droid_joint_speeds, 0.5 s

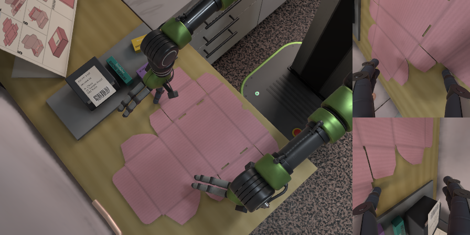R joints -3 17 71 0 -82 2, 677 -197 949, 71 1 -70, 70 1 71, 126, tips 0 -73 146, 12 74 147, -12 74 147. L joints -2 30 51 -4 -84 -57, 674 144 940, 29 -49 -82, -41 71 -57, 126, tips 0 74 146, 12 -74 147, -12 -74 147. Torso joints 816. Base. Camera 773 222 1996, -13 -29 -95, -76 65 -9

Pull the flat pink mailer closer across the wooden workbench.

[-0.03, -0.27, 0.35, 0.00, -0.09, 0.03, 0.00, 0.000, -0.002, 0.000, 0.000, 0.000, 0.000, 0.000, 0.000, 0.000, 0.01, -0.37, 0.58, 0.00, -0.20, -0.02, 0.00, 0.000, 0.000, 0.000, 0.000, 0.000, 0.000, 0.000, 0.000, 0.000, 0.000, 0.000, 0.000, 0.000]
